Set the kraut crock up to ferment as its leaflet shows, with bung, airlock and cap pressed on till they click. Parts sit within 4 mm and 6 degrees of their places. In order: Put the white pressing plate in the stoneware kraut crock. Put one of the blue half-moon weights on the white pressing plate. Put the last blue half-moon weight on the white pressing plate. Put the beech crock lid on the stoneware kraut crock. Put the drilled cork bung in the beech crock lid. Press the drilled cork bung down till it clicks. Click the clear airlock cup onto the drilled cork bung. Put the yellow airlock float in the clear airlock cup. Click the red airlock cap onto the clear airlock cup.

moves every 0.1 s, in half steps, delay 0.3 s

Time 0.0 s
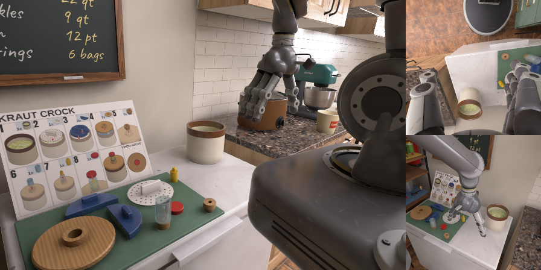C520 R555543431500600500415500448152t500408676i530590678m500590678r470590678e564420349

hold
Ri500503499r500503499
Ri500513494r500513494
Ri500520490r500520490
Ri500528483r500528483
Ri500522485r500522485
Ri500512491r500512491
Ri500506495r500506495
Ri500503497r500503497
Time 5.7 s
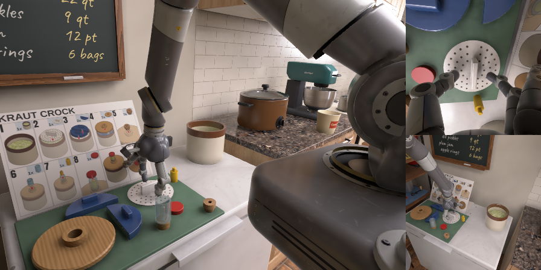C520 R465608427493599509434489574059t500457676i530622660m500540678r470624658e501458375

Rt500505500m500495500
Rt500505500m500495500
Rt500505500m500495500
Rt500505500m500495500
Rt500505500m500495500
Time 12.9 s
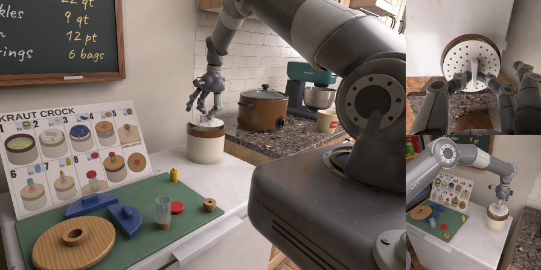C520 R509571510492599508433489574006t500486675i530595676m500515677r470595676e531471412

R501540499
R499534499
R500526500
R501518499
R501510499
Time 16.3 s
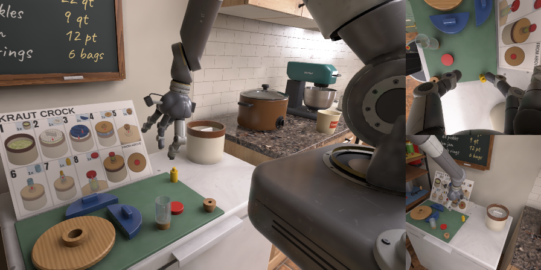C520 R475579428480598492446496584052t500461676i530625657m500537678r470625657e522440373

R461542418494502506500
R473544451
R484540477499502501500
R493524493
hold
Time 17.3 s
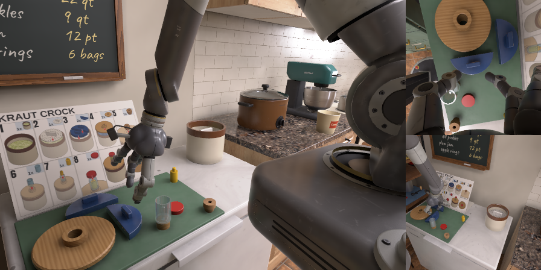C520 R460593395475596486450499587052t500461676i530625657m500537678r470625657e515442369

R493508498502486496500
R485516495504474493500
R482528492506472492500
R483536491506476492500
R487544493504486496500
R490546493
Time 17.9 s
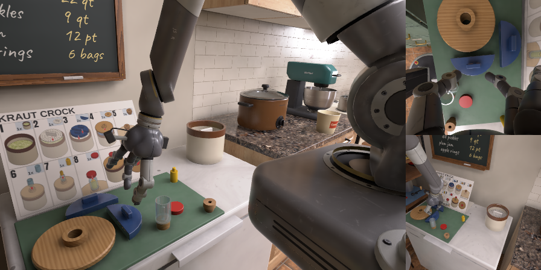C520 R459594395478596485444500583052t500461676i530625657m500537678r470625657e512444369

R494538494
R497524497
R499510499
hold
hold
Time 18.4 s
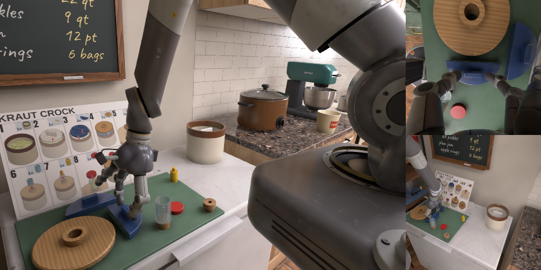C520 R455606393484598486433500574052t500461676i530625657m500537678r470625657e504453371

hold
Rt500499500
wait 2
Rt500505500m500495500
hold
Rt500506500m500495500
Rt500506500m500495500
Rt500506500m500495500
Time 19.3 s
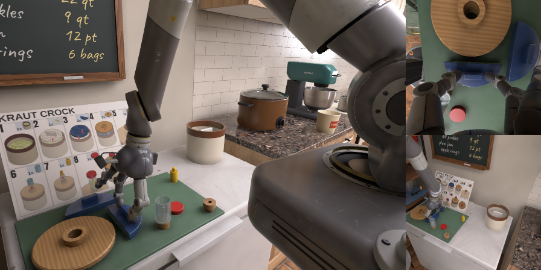C520 R455607393484598486433500574051t500461676i530625657m500536678r470625657e503453371

Rt500501500m500499500
R500502500t500508498i500497503m500488497r500497503
Rt500516495i500493506m500476492r500493506
Rt500522492i500493506m500468487r500493506
Ri500492506m500469488r500492506
R500488500t500522493i500492506m500468488r500492506
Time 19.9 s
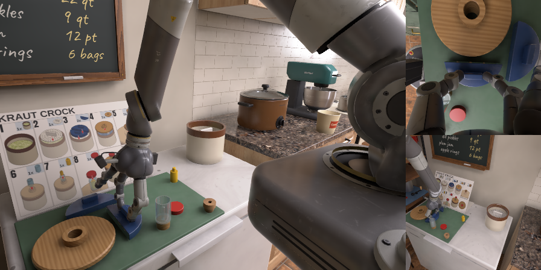C520 R455607393484598486433500574041t500467676i530625657m500531678r470624657e503453371

R500466503i500492506r500492506e508478476
R505440517500506500500i500492505r500492505e521464469
R513416540500518500500i500492505r500492505
R525410570500530500500i500492505r500492505
R533416593500538500500i500492505r500492505
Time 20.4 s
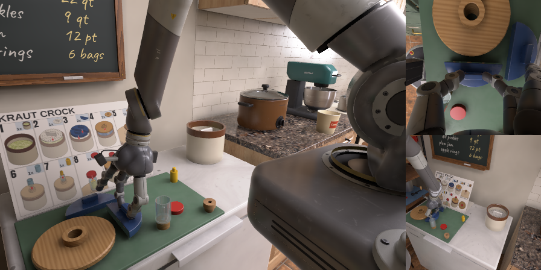C520 R455604393484598486433500574037t500469676i530613667m500529678r470612667e504451369

R538424604499544499500r500493504
R542430609499546499500
R548436612501546499500
R552444613501546499500
R555450616500546500500
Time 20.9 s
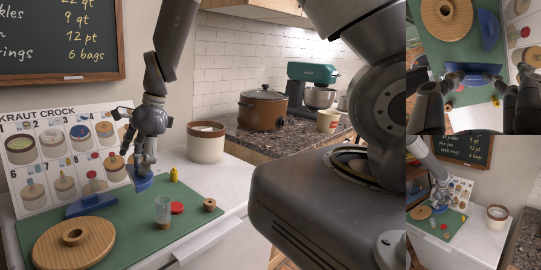C520 R462582413480598491458500591037t500469676i530601674m500530678r470600674e515441366

R559458615500546500500r500498500
R565466615501546499500e499514528
R568474615501548499500r500498501e493522534
R568482615503546500500e496526542
R572488614503546500500
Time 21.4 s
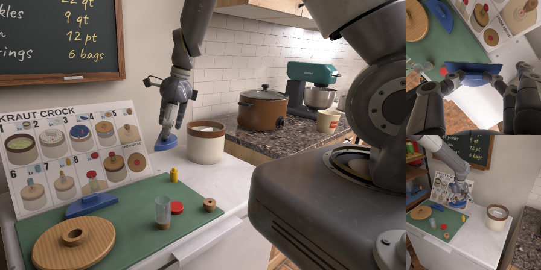C520 R475568442479598499498500600037t500469676i530600675m500530678r470598675e520440371

R576494612500546500500
R578500611500544500500
R575506608503542500500
R571506601503540500500
R559504582503532500500
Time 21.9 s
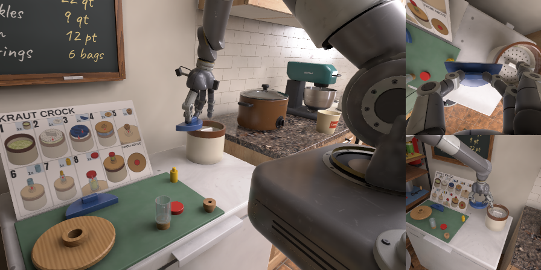C520 R497563477482598509546500589037t500469676i530600675m500530678r470596676e519449384

R541502558503524500500
R522500532503514500500
R508496512
hold
hold
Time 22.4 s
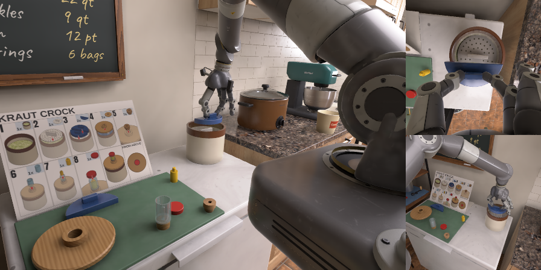C520 R514565502486598514573500569037t500469676i530600675m500530678r470596676e521461400

hold
hold
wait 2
R497512497
R496524496
R497530497
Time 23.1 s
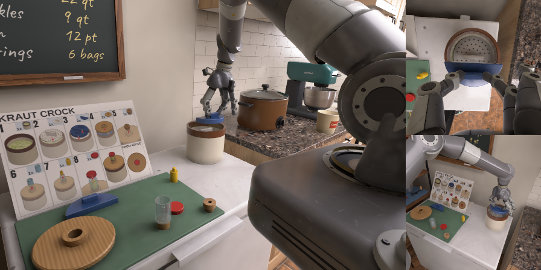C520 R515565503486598516574500567037t500469676i530600675m500530678r470596676e521462400

R499530499
R501538499e491520508
R503544500
R500544500
R500540500
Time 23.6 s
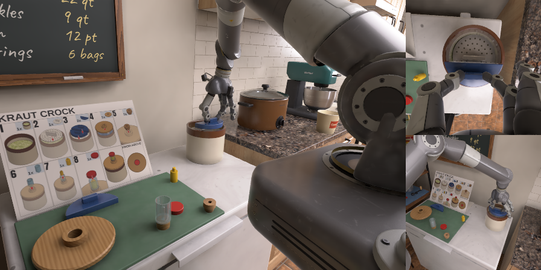C520 R514572503486598516574500567037t500469676i530600675m500530678r470596676e520464402

R501530499501502501500
R501520499
R500510497
hold
hold
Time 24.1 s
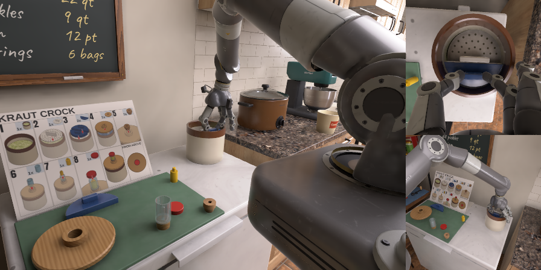C520 R515584503486598516574500567037t500469676i530600675m500530678r470596676e519470405

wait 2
R500502500t500511497m500483495
Rt500499500m500499500
R500500500t500498500m500501500
R500496500t500497500m500502500
R500480500t500497500m500503500
R499458499t500495500i500507496m500505500r500508496
R495440491t500495500i500514491r500517490
R486434483i500514491r500517490
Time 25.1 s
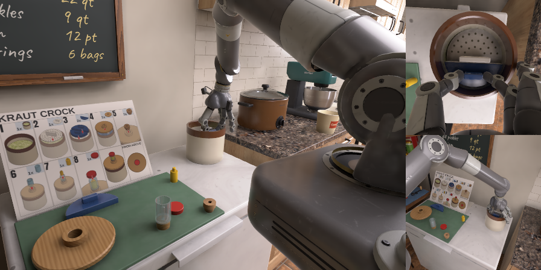C520 R514584503486598516575500567042t500466676i530600675m500532678r470596676e519470405

R466452461i500514490r500516489
R445476436500502500500i500513490r500513490
R427494415500504500500r500510492e458464430
R420502405500504500500i500506495e457468422
R418506402500504500500r500503497e461472421
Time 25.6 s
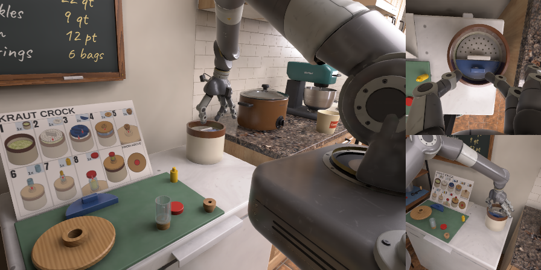C520 R512571500486598517575500566052t500461676i530613667m500537678r470612667e518461397

R420508402500504500500e465476423
R419510403501504501500r500501499e468480423
R418512402501504501500
R418514402500504500500
R419516403500504500500
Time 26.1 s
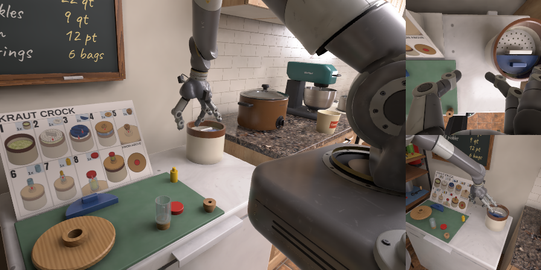C520 R489571473486597518577500563053t500461676i530624658m500537678r470623658e508452376

R420518405
R419520403500502500500
R419520403501504501500
R420520402501504501500
R420520402501504501500e471524420
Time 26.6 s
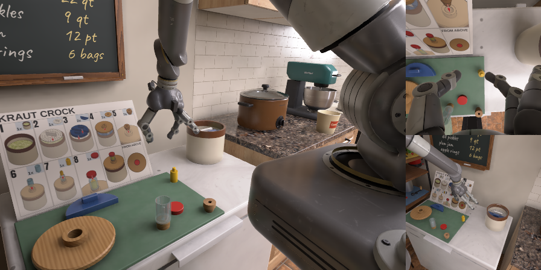C520 R467575446486597520580499560053t500461676i530624657m500537678r470624657e500450355

R419520403501504501500e472530419
R419520403501504501500e477532423
R422520409e478536427
R433530426501502501500e477540444
R449542449
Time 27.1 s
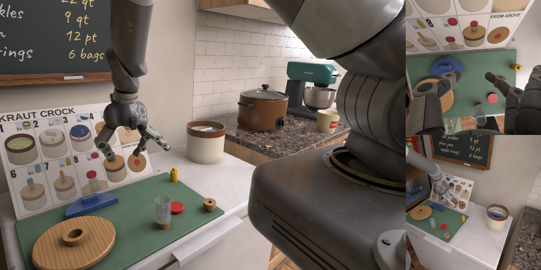C520 R444581418486596522582499557053t500461676i530624657m500537678r470624657e492455333

R467546477
R483540497
R496522501
R499504501
hold
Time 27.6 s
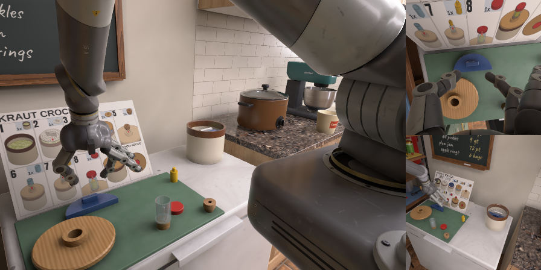C520 R428590401486596523583499555053t500461676i530624657m500537678r470624657e486466321

hold
hold
hold
hold
R501516507500486500500
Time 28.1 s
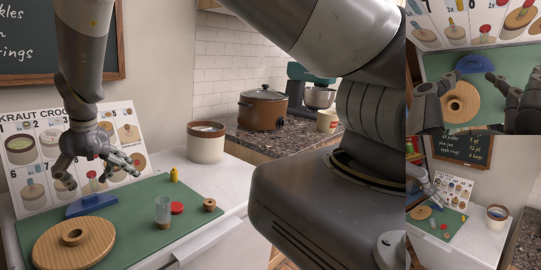C520 R427593401485596523583499555053t500461676i530624657m500537678r470624657e485468322

R501534513500474500500
R497548517500480500500
R491556514
R491548508500498500500
R493532507
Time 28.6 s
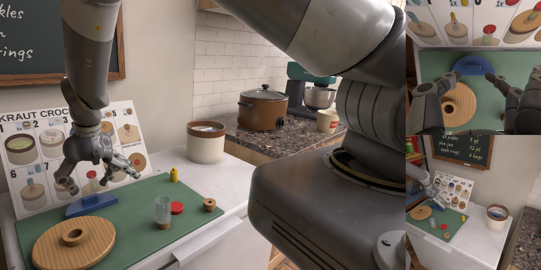C520 R427598403483596521576499565053t500461676i530624657m500537678r470624657e484467327

R500514506
hold
hold
hold
hold
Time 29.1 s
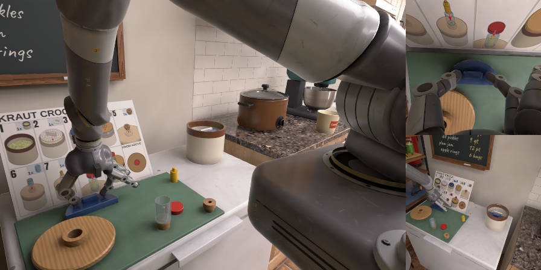C520 R425607405483596521575499566053t500461676i530624657m500537678r470624657e481474332

Rt500505500m500495500
hold
R500500500m500495500
Rt500505500m500495500
Rt500505500m500495500
Rt500499500m500495500
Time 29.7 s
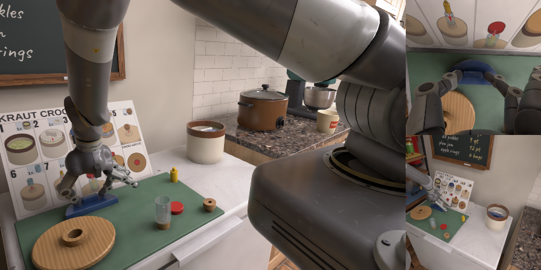C520 R425607405483596521575499566045t500464676i530624657m500533678r470624657e481474332

Rt500504499m500493498r500499501
Rt500512497i500497503m500481494r500494505
Rt500521494i500493506m500471489r500493506
Rt500522493i500491508m500469488r500492506
R500490500t500522493i500492506m500468488r500492506
R501468501i500491506m500468487r500492506
R510444513i500494504r500492505
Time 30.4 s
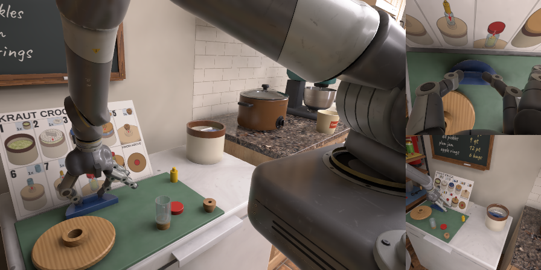C520 R425607405482596521575499566038t500467676i530622660m500529678r470620661e481474332

R526426533i500498501r500492505
R542424559r500492505
R556430582r500492505
R565438595r500492505
R568440598e530464557
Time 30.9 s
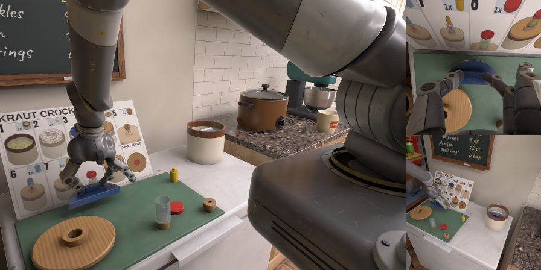C520 R428597409482596521575499566037t500468676i530604672m500529678r470608669e484467332

R568442598e530470557
R568446598e531476559
R570452599500500500500e531482562
R572454602e530486563
R572460602e527492566
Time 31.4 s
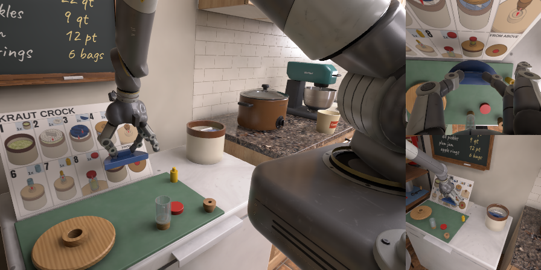C520 R445580434482596521575499566037t500468676i530603674m500529678r470598675e493455347

R572464602e527500569
R574470604e528506570
R575474605e528512573
R574480607e528520576
R574486607501498501500e529526580
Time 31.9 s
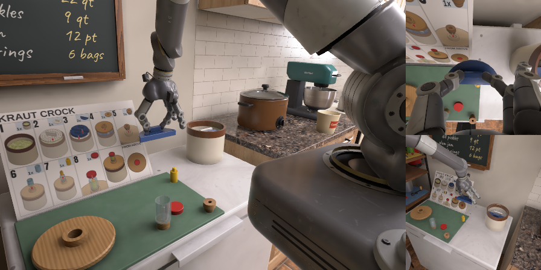C520 R464568462482596521575499566037t500468676i530602674m500529678r470598676e501453365

R575490605
R576494607
R574498604
R567502597
R555504578
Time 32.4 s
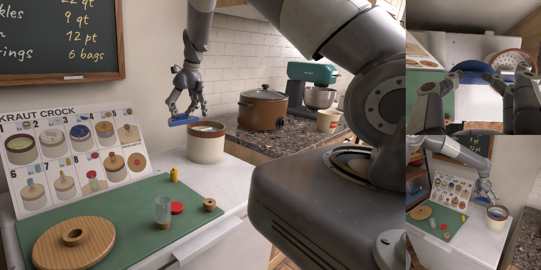C520 R485564492482596520574500567037t500468676i530602674m500529678r470598676e509459387

R538502552
R522500529
R507498510
hold
hold
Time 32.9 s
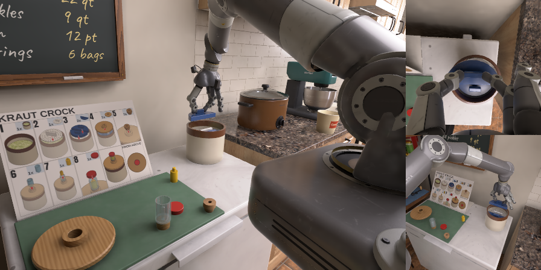C520 R502565515482596520574500567037t500468676i530602674m500529678r470598676e520471406

hold
hold
hold
hold
R500510500
R501524499499500499500
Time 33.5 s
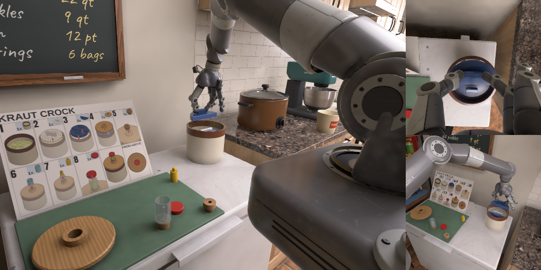C520 R503565517482596521574499567037t500468676i530602674m500529678r470598676e520472407

R501532499
R500530500
R501536499
R500544497
R499544499
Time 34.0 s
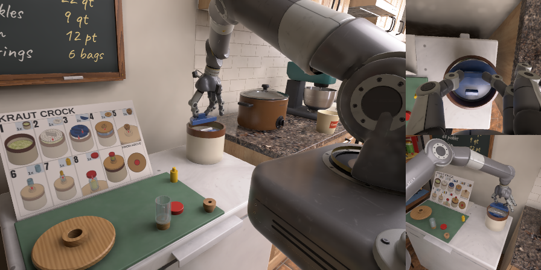C520 R503571517482596520574499567037t500468676i530602674m500529678r470598676e520474408

R499538499
R499530499
R499520499
R497510497
hold
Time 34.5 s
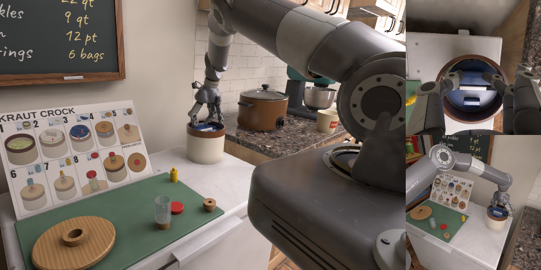C520 R503583516483596520574499567037t500468676i530602674m500529678r470599675e519479410

R497502497
Rr500497501
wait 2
Rt500511497i500503498m500483495r500498501
Rt500499500i500501500m500499500r500500501
R499500499t500498500m500501500
R499496499t500497500m500502500r500499501
